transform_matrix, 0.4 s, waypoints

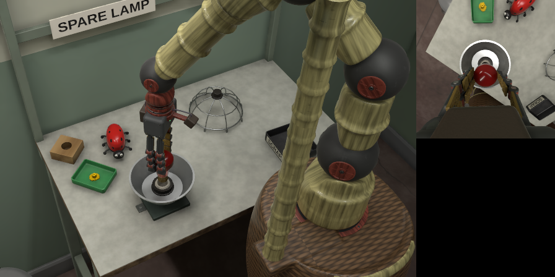R 346 301 180, 0 -1 -100, 71 -70 0, 58. Camera -504 625 1241, 60 -32 -74, -43 -90 4
matrix: 0.700 0.714 -0.002 0.346 0.714 -0.700 -0.006 0.301 -0.006 0.002 -1.000 0.180; gripper: 0.058

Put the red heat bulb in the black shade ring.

matrix: 0.700 0.714 -0.002 0.346 0.714 -0.700 -0.005 0.301 -0.005 0.002 -1.000 0.173; gripper: 0.056
